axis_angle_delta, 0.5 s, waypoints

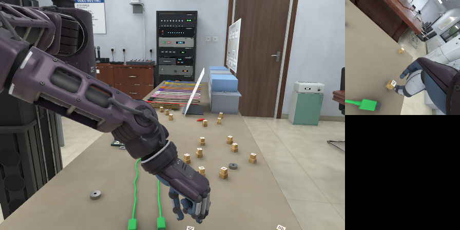R 361 -461 60, 0 0 -100, 95 -32 0, 11, tips 13 23 105, 13 56 105, 5 37 62, -8 34 56, -18 33 50. Base. Camera 280 -824 359, 12 95 -28, 99 -12 1

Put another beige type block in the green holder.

position: 0.3 0.1 -1.7; gripper: 1.1; thumb: 0.0 0.0 0.0; index: 0.0 0.0 0.0; middle: 0.0 -0.1 0.0; ring: 0.0 0.0 0.0; little: 0.0 0.0 -0.1
base: 0.0 0.0 0.0
